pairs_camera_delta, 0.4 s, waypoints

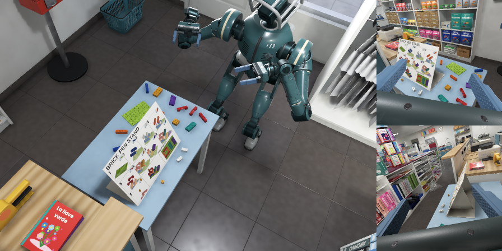R -12 -421 1523, -16 86 -48, -99 -14 7, 110. L 241 -231 1406, -98 19 5, -8 -63 77, 110. Base. Camera 1447, 5 -54 -84

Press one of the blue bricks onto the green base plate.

R: position x=+0 y=+0 z=+0 | L: position x=+0 y=+0 z=+0 | base forward=-18 left=-61 turn_left=+4.9
